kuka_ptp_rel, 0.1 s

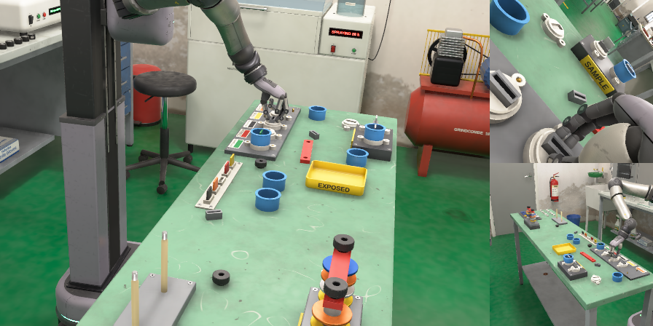R joints 111 40 39 127 -145 -59 115, 448 -101 42, 2 0 -100, 100 -8 2, 14, tips 12 25 104, 20 52 105, 6 52 106, -9 36 47. Torso joints 818. Base. Camera 579 -1645 576, -12 91 -40, 99 16 6

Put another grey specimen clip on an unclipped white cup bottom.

GRIP(18.3)
